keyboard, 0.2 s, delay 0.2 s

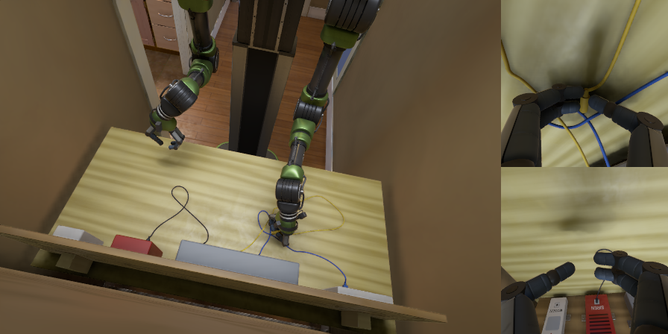R -234 808 534, -4 97 -24, 99 0 -17, 24, tips 0 -21 130, 12 20 130, -12 20 131. L 193 954 262, -12 99 -4, 32 0 -95, 7, tips 0 14 129, 12 -9 131, -12 -12 131. Base. Camera 955, 9 87 49, 100 -10 0

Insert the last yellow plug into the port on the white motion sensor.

L> x7 middle 0 1 0
